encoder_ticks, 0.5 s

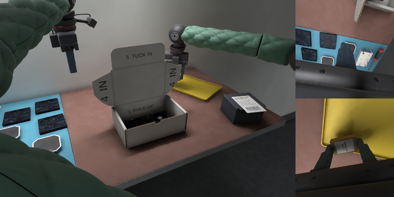R joints 98 10 -96 46 98 -91 74, 1046 -37 881, 0 0 -100, -62 -78 0, 56. L joints 119 48 -108 75 107 -98 -65, 891 449 1061, 0 -1 -100, -100 0 0, 0. Torso joints 463. Base. Camera 218 493 1317, 79 -36 -50, -42 -91 0
3159,2163,953,2571,3168,1015,2891,56,3406,2594,815,2896,3269,932,1303,0,463,0,0,2048

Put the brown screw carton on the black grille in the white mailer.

3214,2254,971,2782,3187,983,2837,54,3406,2594,815,2896,3269,932,1303,0,463,0,0,2048
